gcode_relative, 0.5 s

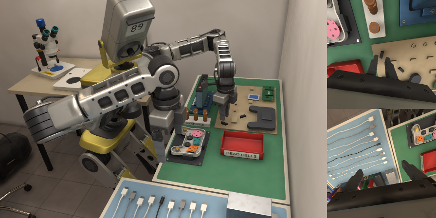R 354 -317 247, 0 0 -100, 0 100 0, 110. L 400 120 51, -1 1 -100, 26 97 1, 20. Base. Camera 607 -848 738, -37 75 -54, 92 39 -9

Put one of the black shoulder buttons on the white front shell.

T2 G91 G1 X-0.1 Y0.2 Z-9.6 A-0.1 B-0.8 C-1.2 S20.2
